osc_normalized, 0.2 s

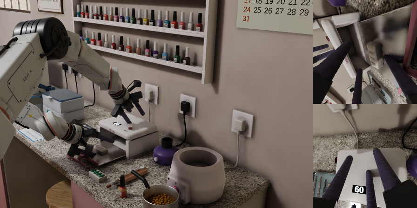R 897 -229 923, 62 -14 -78, 19 -93 31, 60. L 752 -155 847, 75 -39 -53, -47 25 -85, 87. Camera -312 -738 1410, 90 31 -32, 33 -95 1

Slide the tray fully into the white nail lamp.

[0.000, 0.000, 0.000, 0.000, 0.000, 0.000, -0.04, 0.000, 0.003, -0.002, 0.000, 0.000, 0.000, -0.50]
